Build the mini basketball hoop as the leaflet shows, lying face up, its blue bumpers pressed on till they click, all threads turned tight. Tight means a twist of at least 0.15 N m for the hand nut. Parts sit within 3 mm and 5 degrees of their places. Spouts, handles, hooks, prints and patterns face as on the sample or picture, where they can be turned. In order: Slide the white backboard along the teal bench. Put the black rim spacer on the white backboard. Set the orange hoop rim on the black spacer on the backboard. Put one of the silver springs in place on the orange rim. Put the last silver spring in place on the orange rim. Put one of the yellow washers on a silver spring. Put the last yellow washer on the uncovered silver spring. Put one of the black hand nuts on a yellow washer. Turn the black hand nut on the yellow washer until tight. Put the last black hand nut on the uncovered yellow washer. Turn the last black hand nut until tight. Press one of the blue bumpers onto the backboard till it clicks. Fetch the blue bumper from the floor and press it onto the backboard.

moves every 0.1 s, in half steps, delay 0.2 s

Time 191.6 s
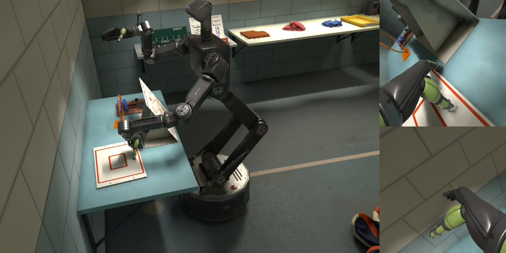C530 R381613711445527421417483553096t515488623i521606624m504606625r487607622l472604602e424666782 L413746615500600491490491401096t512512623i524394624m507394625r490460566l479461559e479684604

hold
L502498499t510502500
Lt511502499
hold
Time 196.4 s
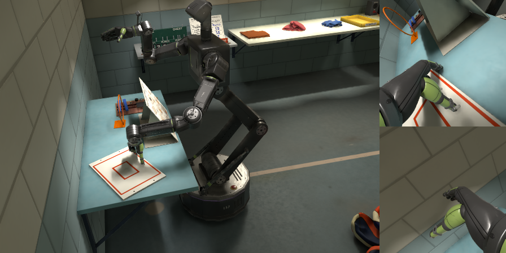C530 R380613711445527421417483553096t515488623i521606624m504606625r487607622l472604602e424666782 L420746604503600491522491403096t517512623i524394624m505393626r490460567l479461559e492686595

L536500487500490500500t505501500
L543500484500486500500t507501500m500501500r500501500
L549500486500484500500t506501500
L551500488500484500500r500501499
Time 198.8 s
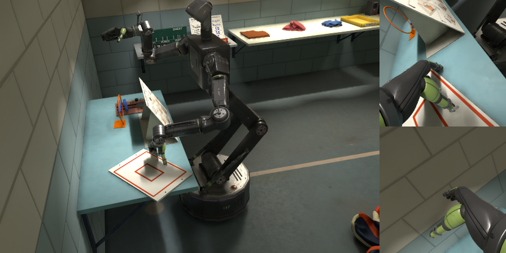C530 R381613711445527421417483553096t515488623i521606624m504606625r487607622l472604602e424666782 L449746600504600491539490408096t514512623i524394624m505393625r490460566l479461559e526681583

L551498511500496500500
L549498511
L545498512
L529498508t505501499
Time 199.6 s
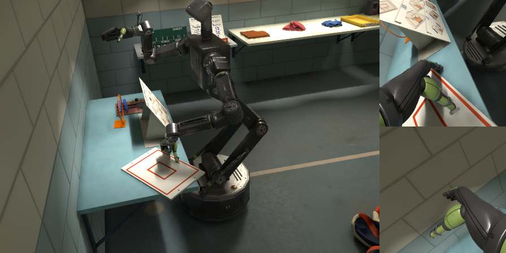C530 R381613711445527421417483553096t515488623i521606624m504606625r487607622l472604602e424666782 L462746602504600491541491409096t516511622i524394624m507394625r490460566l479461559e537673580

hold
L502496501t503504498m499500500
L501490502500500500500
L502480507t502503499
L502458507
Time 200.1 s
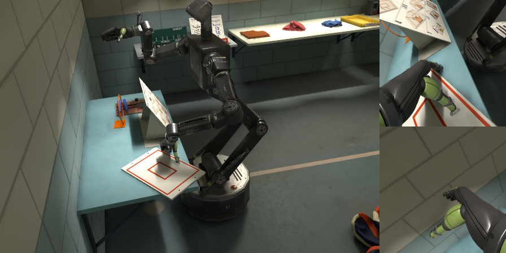C530 R381613711445527421417483553096t515488623i521606624m504606625r487607622l472604602e424666782 L462746603504600492542491410096t516514621i524394624m507394625r490460566l479461559e537672580

L503436503
L511422497
L519418490t501500500
L523430490t498497502
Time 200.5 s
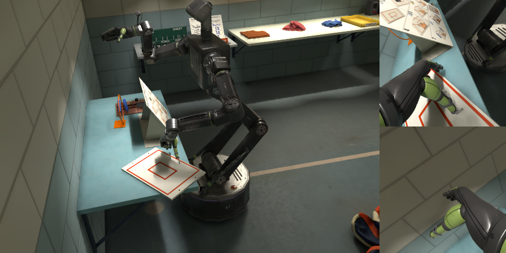C530 R381613710445527421417483553096t515488623i521606624m504606625r487607622l472604602e424666782 L462738603504600492541491409096t517516621i524394624m506394625r490460566l479461559e538667578

L519448490t497496502
L512472495t498497502
hold
L501496502
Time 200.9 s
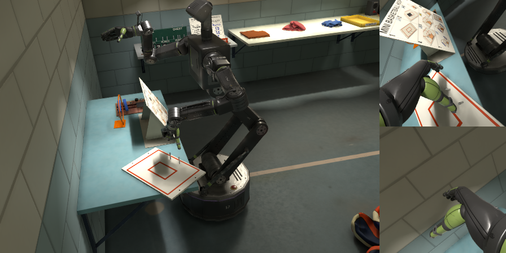C530 R381613711445527421417483553096t515488623i521606624m504606625r487607622l472604602e424666782 L466723601504600492542491410096t516513622i524394624m506394625r490460566l479461559e542651576

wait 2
L501498502
hold
L499500504
hold
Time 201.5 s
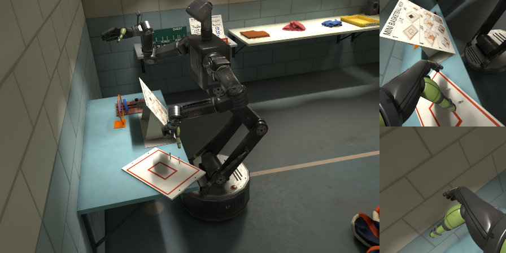C530 R381613711445527421417483553096t515488623i521606624m504606625r487607622l472604602e424666782 L466723601504600492542491410096t516512623i524394624m506394625r490460566l479461559e542651576

L501498502
hold
hold
hold
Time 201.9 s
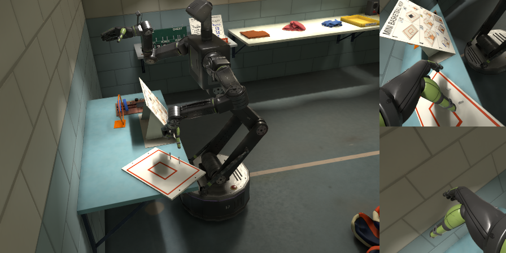C530 R381613710445527421417483553096t515488623i521606624m504606625r487607622l472604602e424666782 L466723601504600492542491410096t516512623i524394624m506394625r490460566l479461559e542651576

Ri501500500r500494501l500499500
Ri502500500m501500500r500467498l502482507
Rm502500500r502438474l505451500
Ri502500500m502500500r502444453l507437475
Rr503468451l505455455
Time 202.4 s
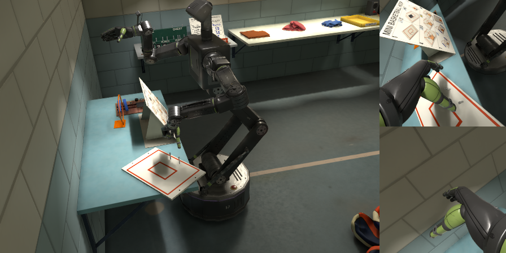C530 R381613710445527421417483553096t515488623i522605624m504606625r487586622l473594607e424666782 L466723601504600492542491410096t516512623i524394624m506394625r490460566l479461559e542651576

Rl503483458
Rr500499490l500499479
Rl501500496
R503500505506498502500t500510501i500492501m500489500r500501496l501501497
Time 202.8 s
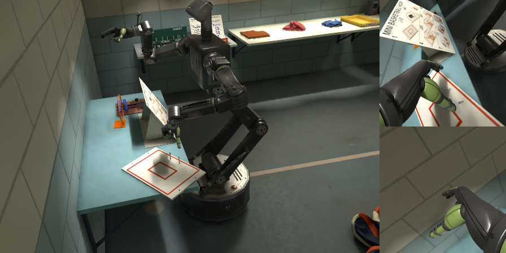C530 R381613710445527421417483553096t515488623i524605624m506606625r490540572l478538567e424666782 L466723601504600492542491410096t516512623i524394624m506394625r490460566l479461559e542651576

R502506509517496505500t500511501
R501512511527492507500t500508501i500493501m500495500l500501498
R501516513531490506500t500501500i500499500m501500500
R500518515533490507500t500506501i500496500m500497500r500500499l500500499
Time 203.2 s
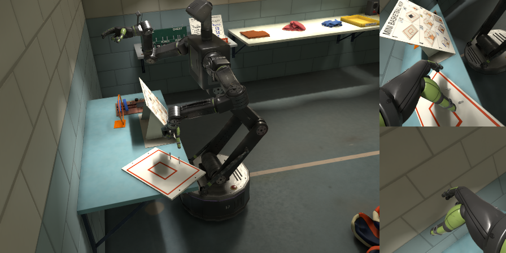C530 R381614711445531422416479550088t515496624i524599625m506598625r490540567l479539560e425665784 L466723601504600492542491410096t516512623i524394624m506394625r490460566l479461559e542651576

R500520515533488509500t500501500i500498500m500497500l500499500
R502524517533486509500t500507501i500498501m500497500l500500499
R502526517533486507500t500498500i500501500l500500501
R502526517533486507500
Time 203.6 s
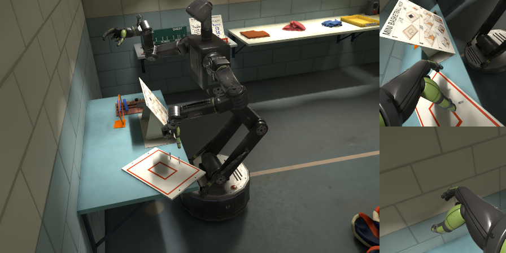C530 R381620714450548428414462534080t515500625i524595626m506595625r490540566l478539559e428663793 L466723601504600492542491410096t516512623i524394624m506394625r490460566l479461559e542651576

R502530517533484509500i500500499r500500501
R503534519533482509500
R505536520531482506500
R505536522531482506500
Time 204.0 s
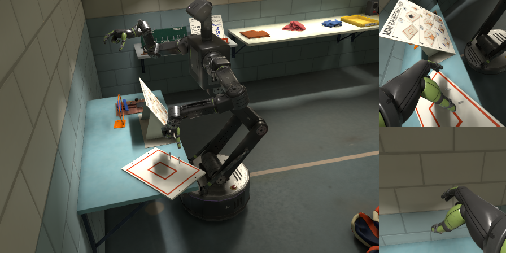C530 R381626717454561436414452516081t515499625i524595626m506595625r490540566l478539560e431662799 L466723601504600492542491410096t516512623i524394624m506394625r490460566l479461559e542651576

R503540521531482508500
R504544524529480508500
R506548524529478508500
R508550525529478508500
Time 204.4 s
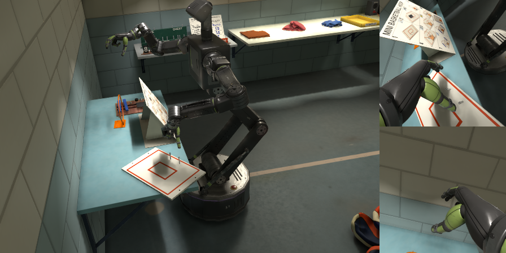C530 R381635721459573446416446492081t515499625i524595625m506594625r490540566l478539560e437661808 L466723601504600492542491410096t516512623i524394624m506394625r490460566l479461559e542651576

R508554527530478506500
R508556527528478505500
R509558527528478505500
R511562530528476505500
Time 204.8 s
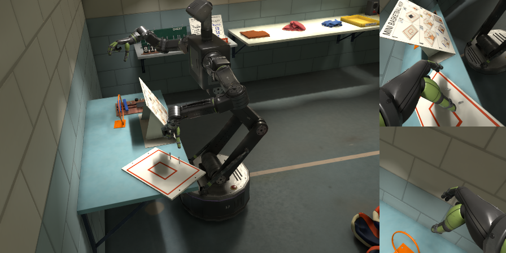C530 R383648727463583459423448463081t515499625i524595625m506594625r490540566l478539560e447660818 L466723601504600492542491410096t516512623i524394624m506394625r490460566l479461559e542651576

R510564532528474505500
R512568532526474505500
R513570530524474502500
R515570531524472502500
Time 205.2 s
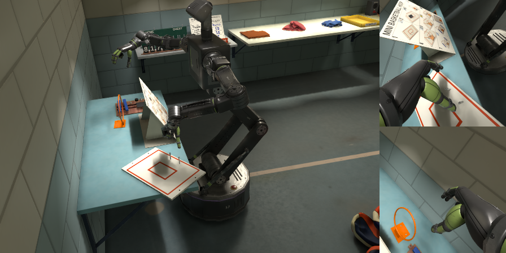C530 R385662734466589470434455440081t515499625i524595625m506594625r490540566l478539560e455657825 L466723601504600492542491410096t516512623i524394624m506394625r490460566l479461559e542651576

R517572531524472502500
R516572533523472500500
R519574532521470497500
R521574532521468497500
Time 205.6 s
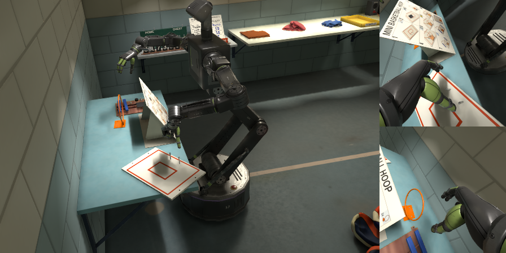C530 R388676740470593479447465423081t515499625i524595625m506594625r490540566l478539560e460655828 L466723601504600492542491410096t516512623i524394624m506394625r490460566l479461559e542651576

R523576533522468495500
R523576533520468495500
R523576531517468492500
R524572529515468491500
